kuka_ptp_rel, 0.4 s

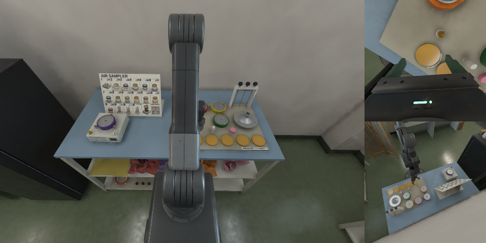R joints 0 53 108 1 19 -46, 443 -66 833, 0 0 -100, 71 -70 0, 105. Torso joints 533. Base. Head 1 49. Camera -90 1 1571, 65 1 -76, 2 -100 0

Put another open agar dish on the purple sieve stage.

PTP_REL {A1 1.43, A2 2.57, A3 -0.54, A4 0.01, A5 -2.05, A6 -1.43}
